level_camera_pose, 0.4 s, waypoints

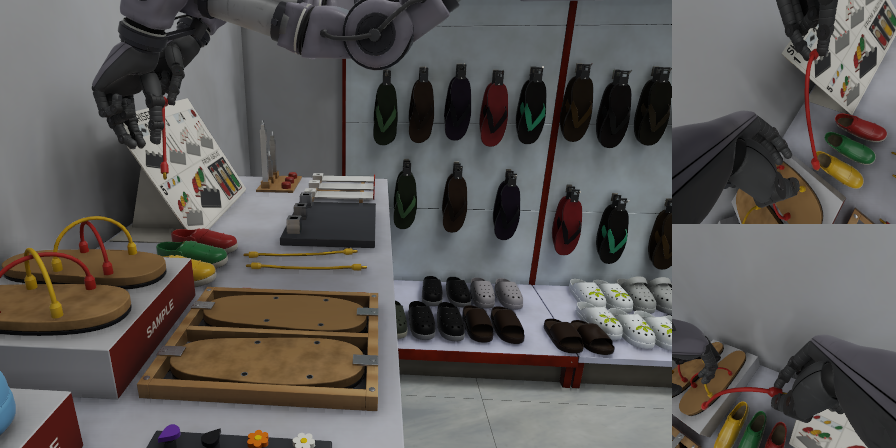R -321 85 926, 13 85 -50, -99 14 -2, 0, tips 15 35 125, 21 56 126, 5 45 63, -12 43 56, -28 40 51. L -300 128 758, 16 97 -17, 87 -22 -45, 27, tips 15 -26 124, 22 -68 126, 5 -68 125, -11 -40 66, -27 -38 60. Base. Camera 390, 0 34 94, 100 0 0
R420521481513585450401514498000t500500500i500500500m500500500r500500500l500500500 L425532439516597483587478455027t500500500i500500500m500500500r500500500l500500500 B500500500

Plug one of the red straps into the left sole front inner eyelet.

Rt504520493i499483492m500499501 Li500500499r500500499 B504472471
